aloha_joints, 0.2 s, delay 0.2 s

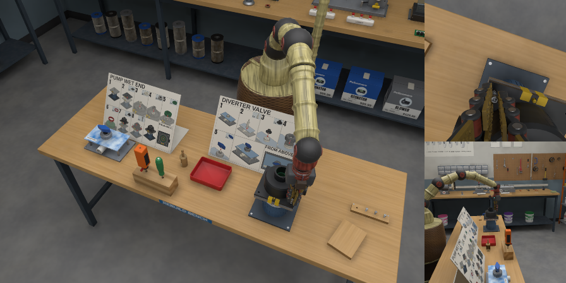R joints -1 44 17 54 -1 67 3, 789 7 195, -4 -2 -100, -3 -100 2, 7. Torso joints 248. Base. Camera 1516 -243 1259, -69 -4 -72, -4 100 -2
[-0.013, 0.765, 0.292, 0.946, -0.015, 1.175, 0.053, 0.05, 0.248, 0.000, 0.000, 0.000]

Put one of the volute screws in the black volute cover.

[-0.013, 0.770, 0.301, 0.951, -0.015, 1.156, 0.053, 0.00, 0.248, 0.000, 0.000, 0.000]
